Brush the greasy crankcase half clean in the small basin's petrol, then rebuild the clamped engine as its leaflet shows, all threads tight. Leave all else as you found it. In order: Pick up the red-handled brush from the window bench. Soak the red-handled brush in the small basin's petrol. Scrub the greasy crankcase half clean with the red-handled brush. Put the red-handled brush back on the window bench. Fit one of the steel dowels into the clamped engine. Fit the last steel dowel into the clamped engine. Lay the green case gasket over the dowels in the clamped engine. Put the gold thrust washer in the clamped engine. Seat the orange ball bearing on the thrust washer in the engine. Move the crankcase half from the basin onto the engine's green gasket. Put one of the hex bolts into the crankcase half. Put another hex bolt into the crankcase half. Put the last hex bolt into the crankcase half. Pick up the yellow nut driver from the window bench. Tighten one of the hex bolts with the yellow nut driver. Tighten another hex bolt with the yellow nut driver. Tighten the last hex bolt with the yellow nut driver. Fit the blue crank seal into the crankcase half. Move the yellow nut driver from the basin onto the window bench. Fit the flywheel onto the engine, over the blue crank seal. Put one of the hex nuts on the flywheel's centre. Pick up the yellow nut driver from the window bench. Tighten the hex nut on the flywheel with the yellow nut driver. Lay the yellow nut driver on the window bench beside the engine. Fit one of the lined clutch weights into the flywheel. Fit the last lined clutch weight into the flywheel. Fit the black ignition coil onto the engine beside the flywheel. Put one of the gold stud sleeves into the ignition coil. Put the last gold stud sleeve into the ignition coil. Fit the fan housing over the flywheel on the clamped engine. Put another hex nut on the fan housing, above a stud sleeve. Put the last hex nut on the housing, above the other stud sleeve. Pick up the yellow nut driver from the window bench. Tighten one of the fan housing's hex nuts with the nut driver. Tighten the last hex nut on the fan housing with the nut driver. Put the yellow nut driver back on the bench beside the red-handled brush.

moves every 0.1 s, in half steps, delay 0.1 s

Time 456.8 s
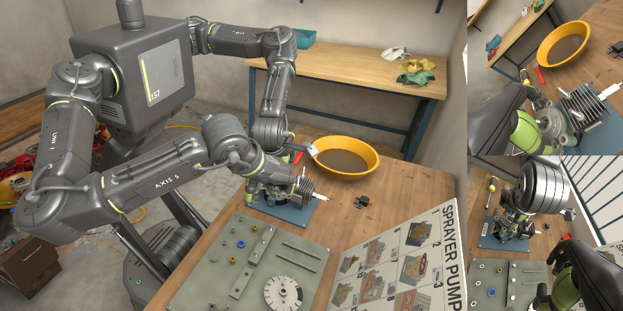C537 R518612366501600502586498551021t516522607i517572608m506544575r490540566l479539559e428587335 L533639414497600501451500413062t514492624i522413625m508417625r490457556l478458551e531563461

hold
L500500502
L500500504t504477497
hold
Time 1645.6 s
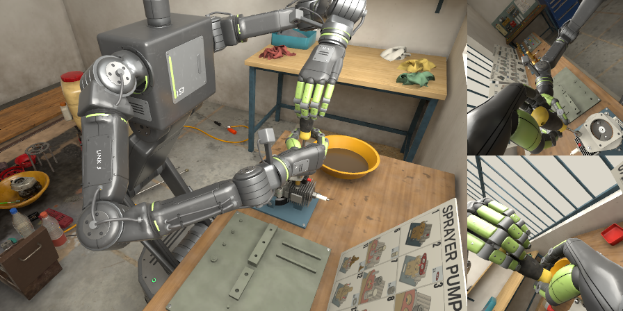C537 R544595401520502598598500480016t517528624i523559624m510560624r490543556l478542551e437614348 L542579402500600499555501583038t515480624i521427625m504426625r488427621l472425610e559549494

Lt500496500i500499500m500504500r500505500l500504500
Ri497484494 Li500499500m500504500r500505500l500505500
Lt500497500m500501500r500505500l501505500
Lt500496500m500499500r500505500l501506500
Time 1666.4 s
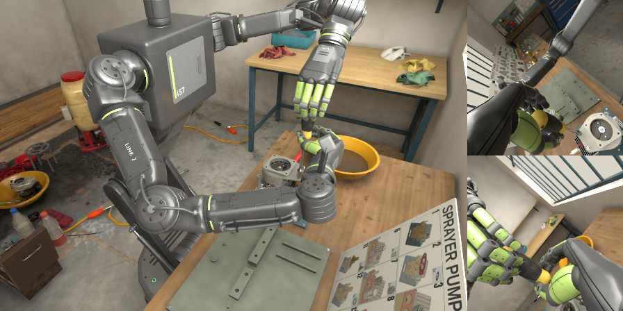C537 R545595400466503594594503534020t515527624i524562626m507563625r490543556l478542551e464609354 L542580402500600499555501583046t515484624i521423626m504422625r488422622l472420609e559549494

hold
hold
R500500504
hold
R498502502
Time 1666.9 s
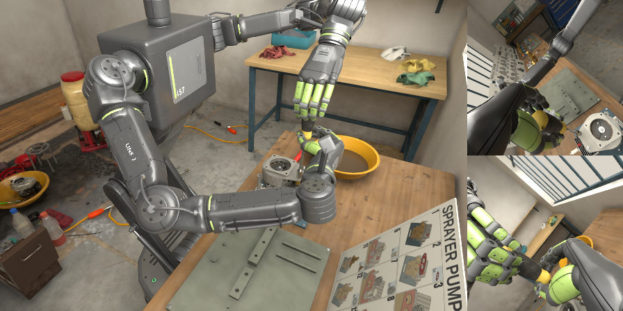C537 R545595401466503594594503534020t516527624i524562626m507563625r490543556l478542551e464609354 L542580402500600499555501583046t515484624i521423626m504422625r488422622l472420609e559549494

hold
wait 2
R498502502498506500500
R496502502498512500500
R494502501500514502500
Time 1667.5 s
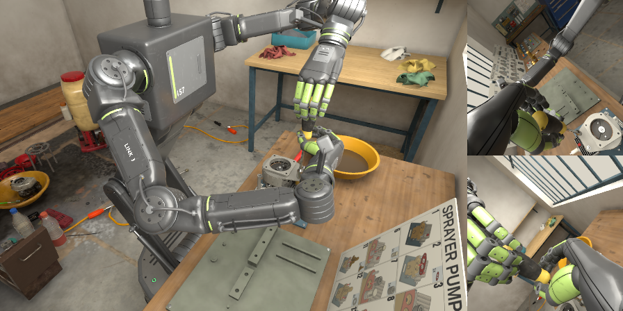C537 R545595401469504595595503531020t516527624i524562626m507563625r490543556l478542551e463609354 L542580402500600499555501583046t515484624i521423626m504422625r488422622l472420609e559549494

R494498501500514500500
R496496502500514500500
R496496502500514500500e477500490
R496498502500514500500
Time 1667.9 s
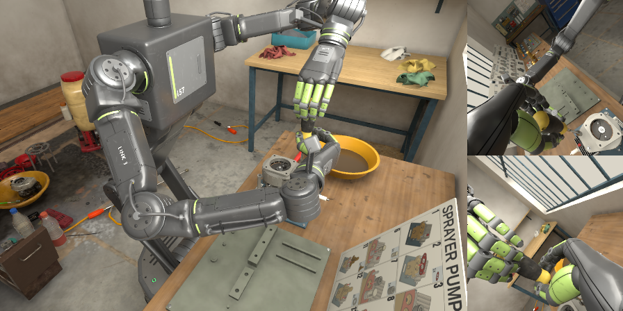C537 R545595400480503598598503520020t516527624i524562626m507563625r490543556l478542551e457611353 L542580402500600499555501583046t515484624i521423626m504422625r488422622l472420609e559549494

R498498502500514500500
hold
R498498502
hold
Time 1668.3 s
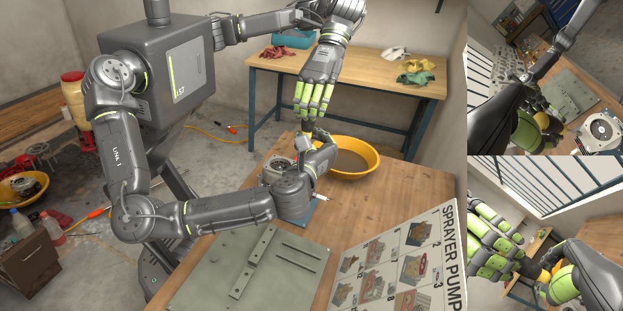C537 R545595400487503599599503513020t516528624i524562626m507564625r490543556l478542551e452612351 L542580402500600499555501583046t515484624i521423626m504422625r488422622l472420609e559549494

hold
hold
R498500502
R498502502t504527491m499487495
hold
R500502502
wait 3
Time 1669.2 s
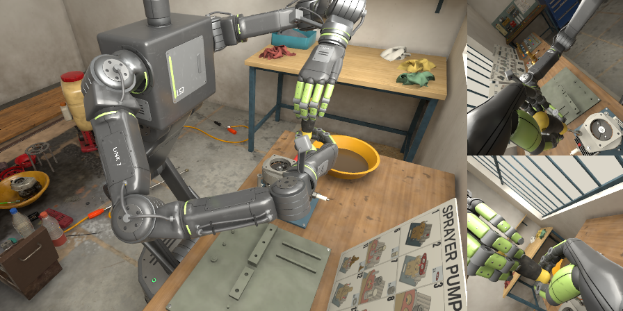C537 R545596400486503599599503514020t516528624i524562626m507564625r490543556l478542551e453612351 L542580402500600499555501583046t515484624i521423626m504422625r488422622l472420609e559549494

L498498502502500500500
L500498502
L502500502502508500500
L502502502502518500500
L502504500500520500500
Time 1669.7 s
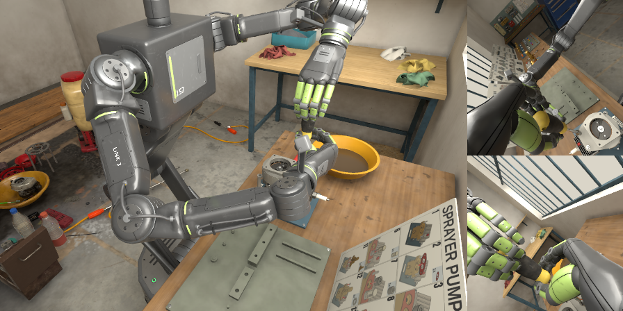C537 R545596400486503599599503514020t516528624i524562626m507564625r490543556l478542551e453612351 L542580402500600500557500582046t515484624i521423626m504422625r488422622l472420609e559549493

L502504500500518500500
L500502502500512500500
hold
L498498504
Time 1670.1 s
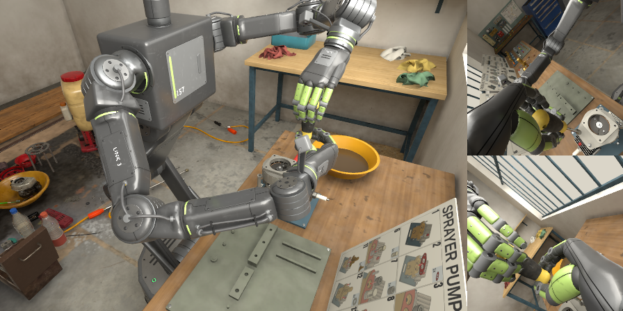C537 R545596400486503599599503514020t516528624i524562626m507564625r490543556l478542551e453612351 L542581402500600501567500574046t515484624i521423626m504422625r488422622l472420609e558551490

hold
Lt500495500i500505500m500505500r500505500l500504500
L500498502
Lt500495500i500506500m500505500r500505500l500504500
Rt502527491i497482494m499487494 Lt500496500i500506500m500505500r500505500l500505500
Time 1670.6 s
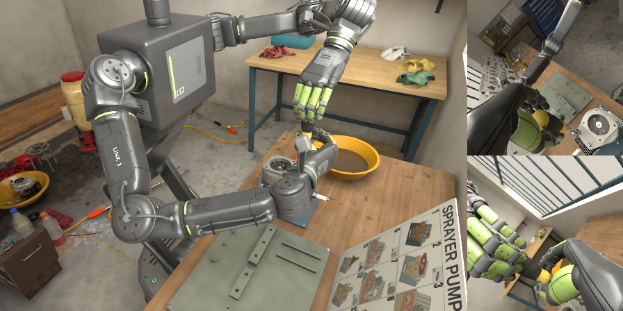C537 R545596400486503599599503514020t516528624i524562626m507564625r490543556l478542551e453612351 L542581402500600500568500574039t515480624i521427626m504426625r488426622l472423609e558551490

Lt500497500i500506500m500505500r500505500l500505500
Lt500497500i500506500m500505500r500505500l500505500
Lt500496500i500506500m500505500r500505500l500505500
Li500501500m500505500r500505500l500505500
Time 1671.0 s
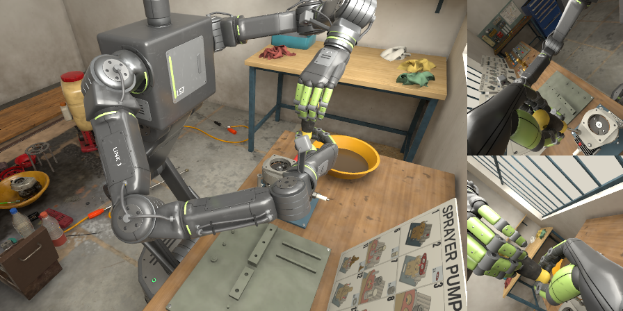C537 R545596400486503599599503513020t516528624i524563626m507564625r490543556l478542551e453612351 L542581402500600500568500574029t515476624i521433626m504432625r488432622l472429609e558551490

Lt500501500m500505500r500505500l500505500
Lt500495499i500506498m500501499r500506500l501508500
Lt501484496i499512497m500503498r500505500
Lt501478494i499513496m500505497
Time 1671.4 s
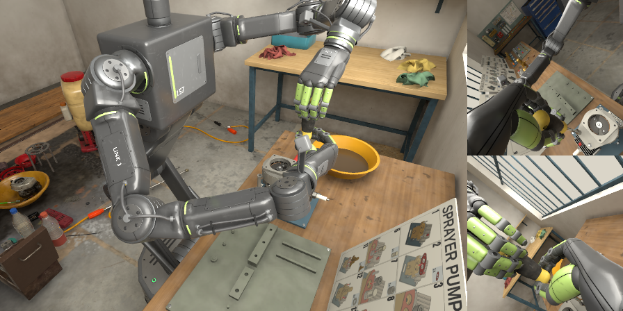C537 R545596400486503599599503513020t516528624i524563626m507564626r490543556l478542551e453612351 L542581402500600500568500574026t515476624i521435626m504436626r488439622l472436609e558551490

Ll500501500
Li499513496m500506498
Lt502480494
Lt502479494i499514496
hold
Rt501520493i498486495m499490495 Lt502478493m501507497
Rt500507499i499495499m500496499 Li499515495
Rt500499500i500501500m500501500 Lt502477493
Rt500497500i499503500m500503500 Li499516495
Rt500495500i499505500m500505500 Lt502476492
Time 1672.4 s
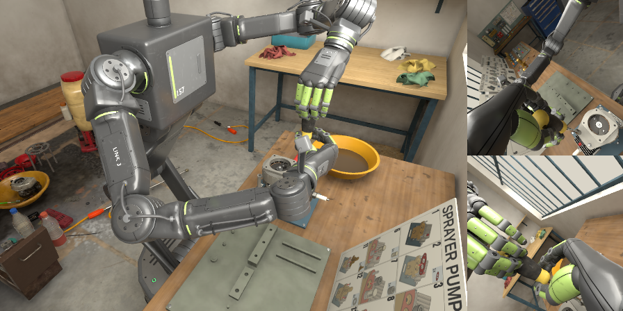C537 R545596400487503599599503513024t516526624i524564627m507565626r490543556l478542551e453612351 L542581402500600500568500574023t515473624i521436626m504435625r488442622l473440609e558552490

Rt499487500i500516499m500512500r500498503l500498504 Lm500508497
Rt499492500i500512499m500510500r500497504l500499503 Lt503475491
Ri500506499m500505499r500498506l501498505 Li499517494
Rt500501500r500499505l501500503 Lt502475491
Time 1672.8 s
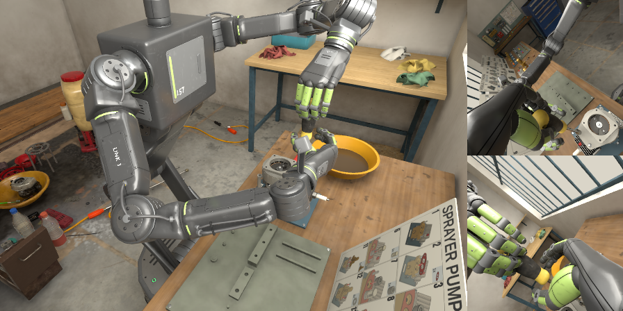C537 R545596400487503599599503513046t515516624i524578626m507576626r490541560l478541554e452612351 L543581402500600500567500574023t516473624i521435626m504435625r488442622l473440609e558551490

Ri500499500r500500504l500500503 Lt502474491i499518494
R500498504500498500500l500500502
R502496504500486500500r500500502
R504496502500474500500r500500502l500500501
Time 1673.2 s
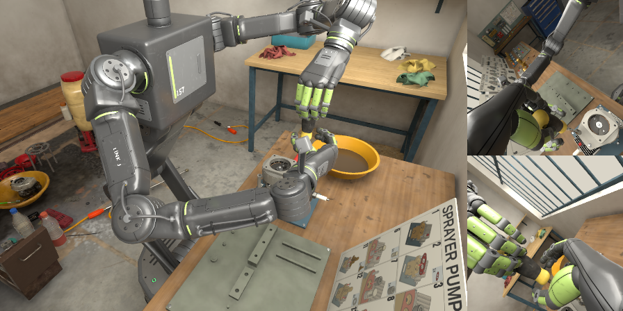C537 R545596400485503599599504515044t515517624i524577626m507576625r490540564l478540558e453612351 L542581402500600500568500574023t516473624i520435626m503435625r488442622l473440609e558552490

R506496503500468500500l500500501
R504496504498470500500
R500494504498482500500
Rl501499501
